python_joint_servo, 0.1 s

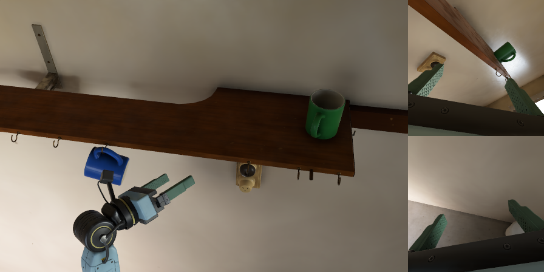R joints 17 48 -9 135 -132 79 19, 444 -249 1263, 69 30 -66, 41 -91 1, 110. L joints 91 73 -24 75 -66 77 14, 430 486 1715, 80 -60 -6, -45 -66 59, 110. Torso joints 542. Camera -138 274 2421, 71 17 -69, 21 -98 -4
right.servo_j([0.290, 0.845, -0.157, 2.357, -2.296, 1.383, 0.327])
right.gripper.move(0.110)
left.servo_j([1.586, 1.265, -0.416, 1.307, -1.148, 1.347, 0.252])
left.gripper.move(0.110)
torso.move(0.542)

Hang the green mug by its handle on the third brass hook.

right.servo_j([0.290, 0.845, -0.156, 2.357, -2.295, 1.382, 0.326])
left.servo_j([1.743, 1.183, -0.501, 1.405, -1.352, 1.367, 0.376])
